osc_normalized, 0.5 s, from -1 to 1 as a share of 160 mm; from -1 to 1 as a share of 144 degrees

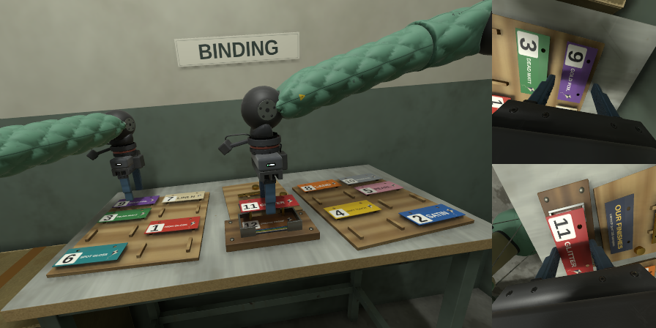R 635 -59 84, 0 0 -100, 97 -26 0, 55. L 959 246 54, 0 0 -100, 96 -30 0, 69. Camera 201 147 331, 89 -33 -30, -37 -93 -7

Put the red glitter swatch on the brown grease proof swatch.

[0.004, 0.008, -0.114, 0.000, 0.000, 0.000, 0.05, 0.000, 0.000, 0.000, 0.000, 0.000, 0.000, -0.26]
